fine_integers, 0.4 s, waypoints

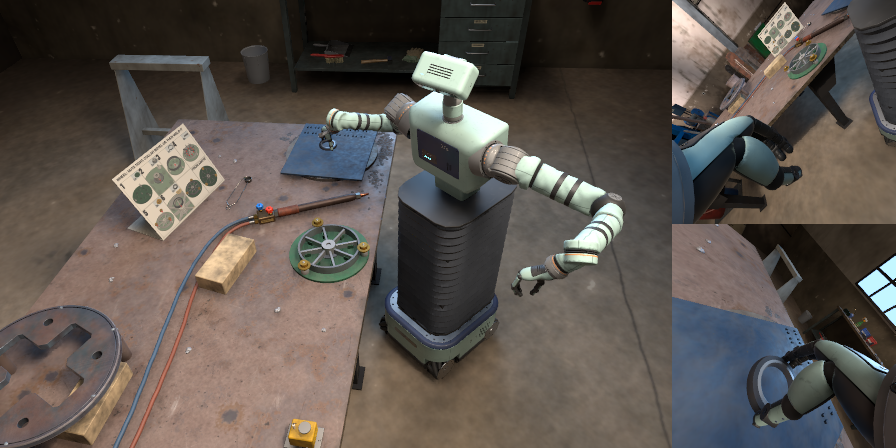R 122 -611 117, -3 -4 -100, -27 -96 5, 72, tips 13 -1 105, 20 83 106, 5 84 105. L 298 518 243, 0 0 -100, -64 77 0, 19, tips 13 -24 104, 18 -56 106, 3 -55 105. Base. Camera 1231 957 1361, -43 -61 -67, -78 63 -7
12169,-61117,11684,30662,-4208,-320,7175,1322,-56,10523,2036,8325,10574,466,8433,10540,29831,51819,24288,10745,-29519,-76,1863,1282,-2417,10414,1788,-5571,10575,321,-5509,10482,0,0,0

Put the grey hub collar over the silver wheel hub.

26210,-56443,11721,30611,415,-759,5691,1482,3477,10199,1852,6434,10767,523,6625,10485,29901,51823,24266,10745,-29517,-63,1909,1289,-2361,10418,1785,-5576,10573,369,-5525,10484,10,3,1
